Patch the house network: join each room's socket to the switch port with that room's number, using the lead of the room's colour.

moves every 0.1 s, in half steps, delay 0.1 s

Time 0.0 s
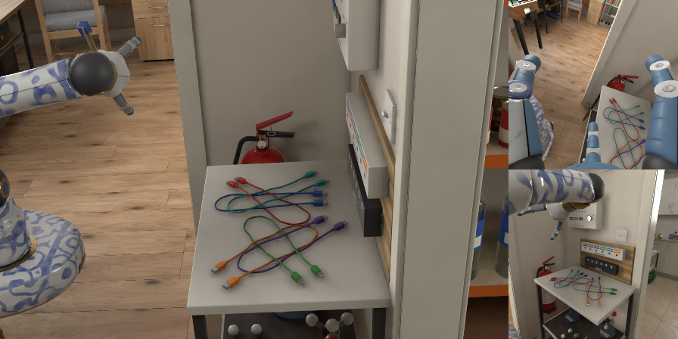C529 R418611571491534593598522501142t500418647i571541647m429541647e345606504

hold
R500498500t500506500i495497500m505497500
R500494500t500512500i490494500m510494500
R500494500t500511500i490494500m510494500
R500496500t500509499i491495499m509495499
Rt500506500i491495500m509495500
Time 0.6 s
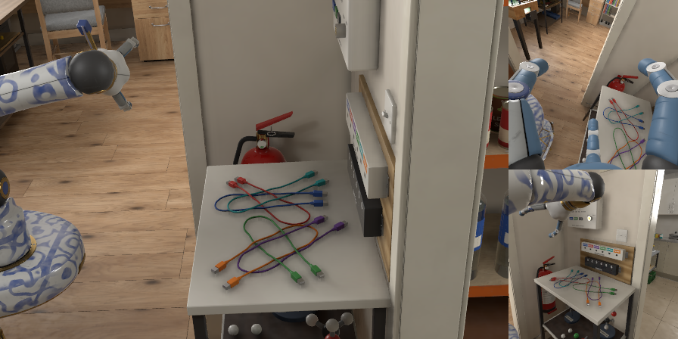C529 R418610571491535593598522501123t500430647i560535647m440535647e345606505

Rt500505500i490495500m510495500
Rt500506500i490494500m510494500
Rt500507500i490494500m510494500
Rt500508500i490494500m510494500
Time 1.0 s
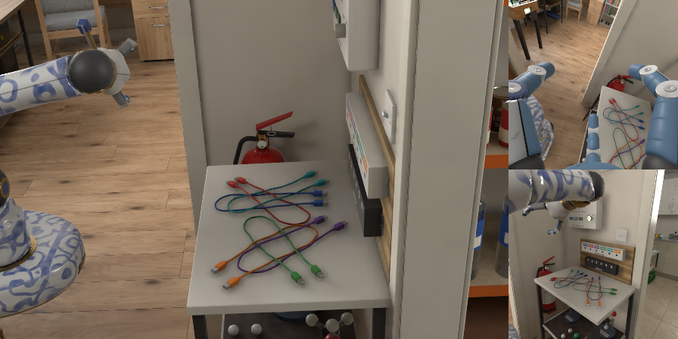C529 R418610571491535593598522501103t500437647i550529647m450529647e345606505

Rt500508500i490494500m510494500
Rt500508500i490494500m510494500
Rt500508500i490494500m510494500 B503500500
Rt500508500i489494500m511494500 B510499500
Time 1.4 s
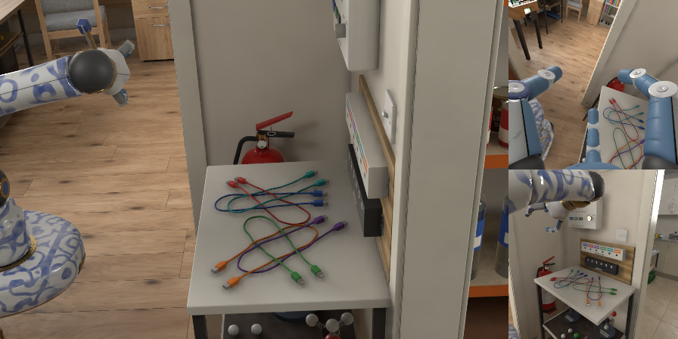C529 R418610571491534593598522501078t500447647i538522647m462522647e345606505

Rt500511500i489494500m511494500 B519498501
Rt500512500i489494500m511494500 B528497501
Rt500512500i490494500m510494500 B534496501
Rt500512500i495497500m505497500 B539495501
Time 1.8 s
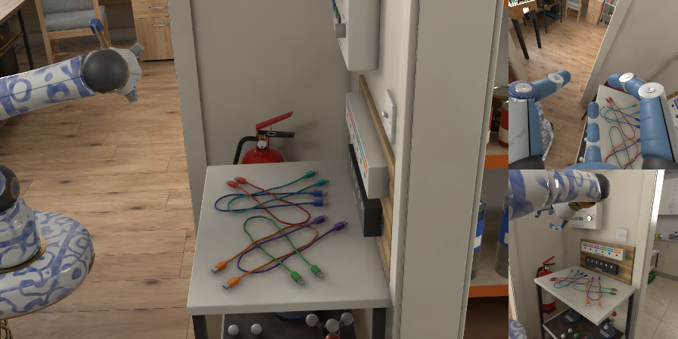C529 R426610570491535593598522501051t500459647i526515647m474515647e353606504

Rt500513500i496498500m504498500 B541495501
Ri498499499m502499499 B540495501
Rt500511496i484490492m516490492 B538496501
Rt500503500i499499500m501499500 B534496501
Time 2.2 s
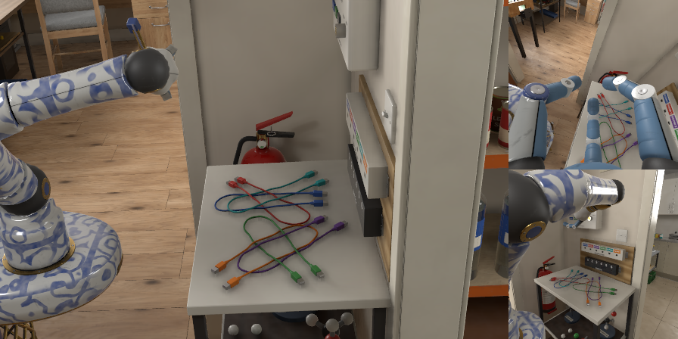C529 R444610568491535593598522502031t500474647i519511647m480511647e371606501

Rt500507498i493496497m507496497 B528497501
Rt500499502i507504503m493504503 B520498501
Rt500499501 B511499500
hold
